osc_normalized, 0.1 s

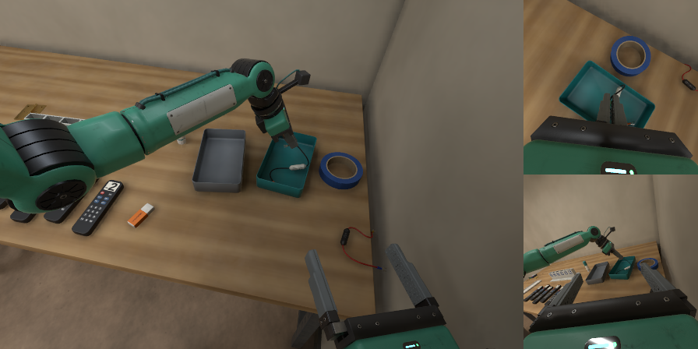R 483 10 229, 54 84 -7, 82 -54 -17, 110. L 703 304 91, 41 -29 -87, -58 -82 0, 4. Camera 286 -7 568, 46 45 -76, 73 -68 3

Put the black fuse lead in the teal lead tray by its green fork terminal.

[0.000, 0.000, 0.000, 0.000, 0.000, 0.000, -1.00, 0.042, 0.043, -0.054, 0.000, 0.000, 0.000, 1.00]
